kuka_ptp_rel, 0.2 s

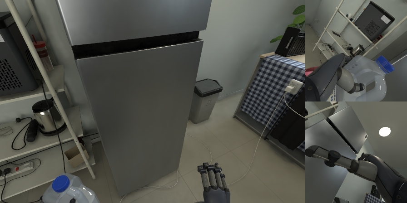R joints -13 45 -52 121 72 64 -62, 395 -159 842, 96 8 -26, 26 2 97, 67, tips 122 1 31, 23 81 105, 5 84 111, -13 79 106, -32 96 106. L joints -47 32 -16 132 100 55 3, 345 289 812, 95 -25 -18, -25 -97 0, 61, tips 14 -5 124, 20 -81 125, 3 -82 125, -13 -83 122, -27 -82 109. Torso joints 624. Base. Head 0 37. Camera 138 1 1349, 80 0 -60, 0 -100 0

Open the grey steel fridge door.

R: PTP_REL {A1 6.82, A2 3.00, A3 -8.52, A4 -0.02, A5 3.59, A6 5.65, A7 -1.69}
R: GRIP(66.3)
L: GRIP(46.7)
L: SET_little({little_x -0.4, little_y 1.1, little_z 0.7})
